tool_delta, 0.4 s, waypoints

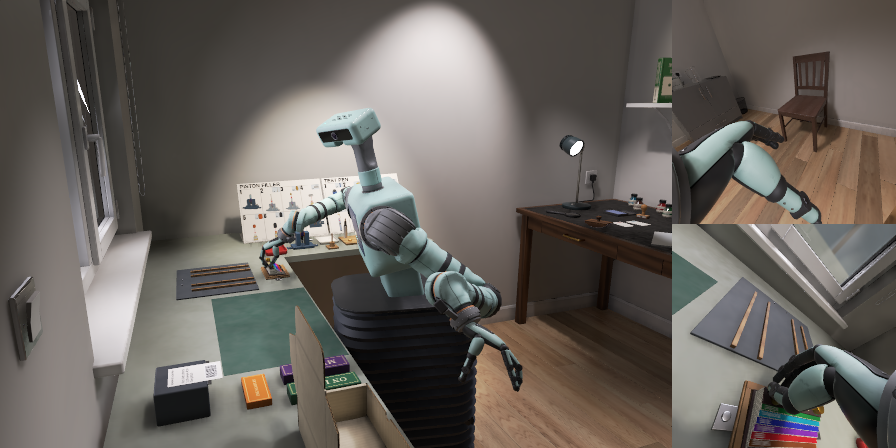R -265 605 1812, -7 100 -2, -99 -7 16, 4, tips 21 37 101, 20 53 105, 5 53 104. L 284 534 865, -18 82 -54, -94 2 34, 81, tips 13 10 103, 18 -89 104, 3 -90 105. Base. Camera 649, -1 24 97, 100 2 0

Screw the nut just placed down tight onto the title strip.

R497498502500500500522t491483504i500504500m500504501 L499500499500500500500t500500500i500500500m500500500 B500500500
